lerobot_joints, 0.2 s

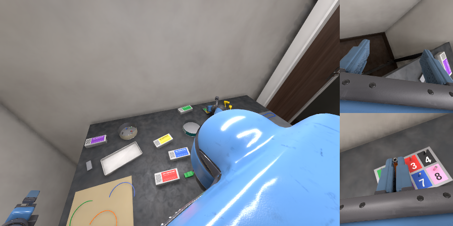R joints 73 44 49 37 -46 134, 399 -905 36, 63 -55 -56, -66 -75 0, 8. L joints 6 0 135 0 -80 -146, 549 263 130, 81 8 -58, 40 -79 45, 94. Torso joints 560. Base. Head -46 41. Camera 88 -61 694, 52 -54 -66, -72 -69 0
{"right_j1.pos": 72.5, "right_j2.pos": 43.5, "right_j3.pos": 48.5, "right_j4.pos": 36.9, "right_j5.pos": -46.4, "right_j6.pos": 134.0, "right_grip.pos": 8, "left_j1.pos": 5.9, "left_j2.pos": 0.1, "left_j3.pos": 134.7, "left_j4.pos": 0.1, "left_j5.pos": -80.1, "left_j6.pos": -146.3, "left_grip.pos": 100, "t1.pos": 559.9, "forward.pos": 0.0, "left.pos": 0.0, "turn_left.pos": 0.0, "pan.pos": -46.3, "tilt.pos": 41.3}

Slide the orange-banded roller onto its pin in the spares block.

{"right_j1.pos": 72.5, "right_j2.pos": 43.5, "right_j3.pos": 48.2, "right_j4.pos": 37.0, "right_j5.pos": -46.2, "right_j6.pos": 133.7, "right_grip.pos": 0, "left_j1.pos": 5.8, "left_j2.pos": 0.1, "left_j3.pos": 134.7, "left_j4.pos": 0.1, "left_j5.pos": -80.1, "left_j6.pos": -146.3, "left_grip.pos": 100, "t1.pos": 559.9, "forward.pos": 0.1, "left.pos": 0.0, "turn_left.pos": 0.0, "pan.pos": -46.2, "tilt.pos": 41.4}
